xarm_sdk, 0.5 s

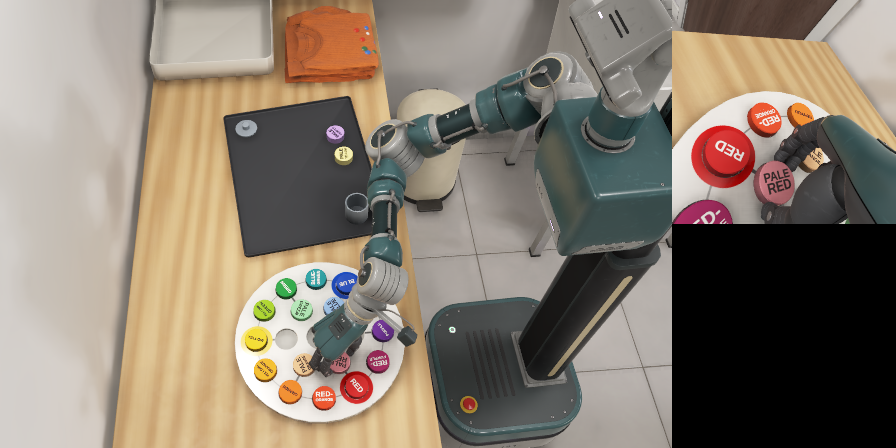R 487 148 30, 0 0 -100, 88 47 0, 40, tips 15 19 124, 24 75 125, 6 73 125, -10 42 56, -22 42 51. Base. Camera 532 599 1232, -5 -54 -84, -99 11 -1
arm.set_servo_cartesian([487.1, 148.2, 29.6, 179.9, 0.3, 118.4])
arm.set_gripper_position(355)
arm.move_thumb(14.6, 18.8, 124.2)
arm.move_index(23.7, 74.5, 125.3)
arm.move_middle(6.3, 73.2, 125.3)
arm.move_ring(-10.4, 42.4, 56.2)
arm.move_little(-21.8, 41.6, 51.3)
base.move(0.0, 0.0, 0.0)

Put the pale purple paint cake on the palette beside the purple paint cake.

arm.set_servo_cartesian([485.7, 133.4, 57.2, 179.9, 0.2, 117.4])
arm.set_gripper_position(434)
arm.move_thumb(14.5, 14.7, 124.2)
arm.move_index(23.7, 78.1, 125.3)
arm.move_middle(6.3, 78.2, 125.3)
arm.move_ring(-10.4, 41.9, 59.7)
arm.move_little(-21.3, 40.1, 54.3)
